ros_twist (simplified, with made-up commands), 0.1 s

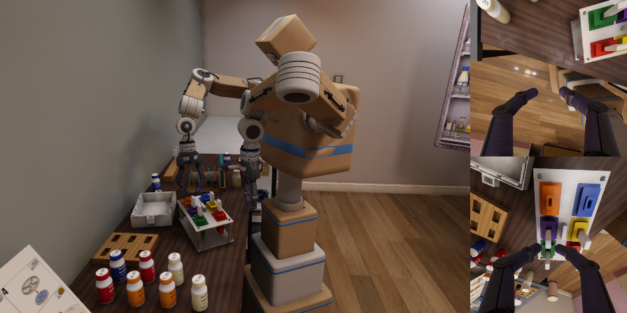R 412 8 177, -1 22 -98, -99 -10 -2, 21, tips 0 -20 146, 0 18 147. L 279 237 220, 0 0 -100, -9 -100 0, 34, tips 0 26 146, 0 -25 146. Base. Camera 596 1013 683, -31 -89 -35, -94 33 -1

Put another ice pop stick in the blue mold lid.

right_twist: {linear: {x: -0.013, y: -0.156, z: 0.033}, angular: {x: -0.01, y: -0.01, z: -0.42}}
right_gripper: {position: 0.025}
right_thumb: {thumb_x: 0.000, thumb_y: 0.000, thumb_z: 0.000}
right_index: {index_x: 0.000, index_y: 0.000, index_z: 0.000}
left_twist: {linear: {x: 0.000, y: 0.000, z: 0.000}, angular: {x: 0.00, y: 0.00, z: 0.00}}
left_gripper: {position: 0.035}
left_thumb: {thumb_x: 0.000, thumb_y: 0.000, thumb_z: 0.000}
left_index: {index_x: 0.000, index_y: 0.000, index_z: 0.000}
cmd_vel: {linear: {x: 0.000, y: 0.000}, angular: {z: 0.00}}
